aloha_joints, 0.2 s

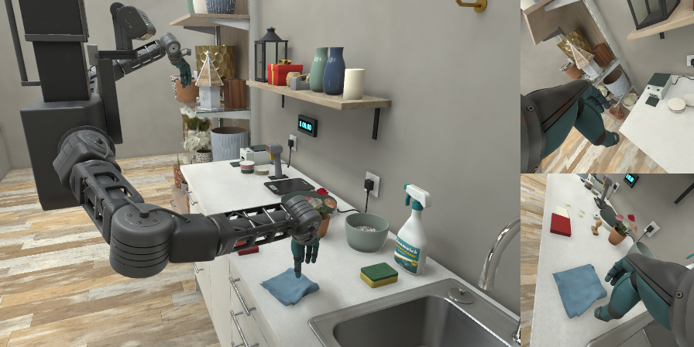R joints 49 74 -58 93 103 -53 -43, 535 -391 1021, 0 0 -100, 63 77 0, 56, tips 15 11 125, 21 82 125, 4 82 125, -12 83 121. L joints 12 110 11 86 73 -89 54, 439 679 1412, 5 8 -100, -48 -87 -10, 52, tips 15 -13 124, 21 -81 125, 4 -81 126, -13 -81 121. Torso joints 457. Base. Camera 134 -1127 1571, 34 88 -33, 93 -36 0
[0.207, 1.914, 0.188, 1.509, 1.277, -1.558, 0.945, 0.54, 0.015, -0.013, 0.124, 0.021, -0.081, 0.125, 0.004, -0.081, 0.126, -0.013, -0.081, 0.121, 0.863, 1.286, -1.020, 1.622, 1.803, -0.934, -0.756, 0.59, 0.015, 0.011, 0.125, 0.021, 0.082, 0.125, 0.004, 0.082, 0.125, -0.012, 0.083, 0.121, 0.457, 0.000, 0.000, 0.000]

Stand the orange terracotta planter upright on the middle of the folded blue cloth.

[0.206, 1.914, 0.188, 1.508, 1.278, -1.558, 0.944, 0.54, 0.015, -0.014, 0.124, 0.021, -0.081, 0.125, 0.004, -0.081, 0.126, -0.012, -0.080, 0.121, 0.863, 1.286, -1.020, 1.623, 1.802, -0.934, -0.755, 0.59, 0.015, 0.011, 0.125, 0.021, 0.083, 0.125, 0.004, 0.083, 0.125, -0.012, 0.083, 0.121, 0.457, 0.000, 0.043, 0.000]
